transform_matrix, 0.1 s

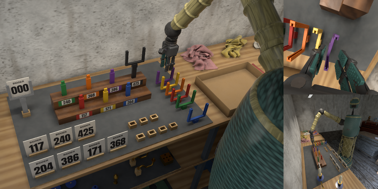R 675 -650 149, 0 0 -100, 86 -52 0, 36. Base. Camera 152 632 1121, 35 -67 -66, -85 -52 8
matrix: 0.518 0.856 0.004 0.675 0.856 -0.518 -0.003 -0.650 0.000 0.005 -1.000 0.149; gripper: 0.036
base: 0.000 0.000 0.000

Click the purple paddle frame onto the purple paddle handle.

matrix: 0.518 0.855 0.004 0.675 0.855 -0.518 -0.003 -0.650 0.000 0.005 -1.000 0.143
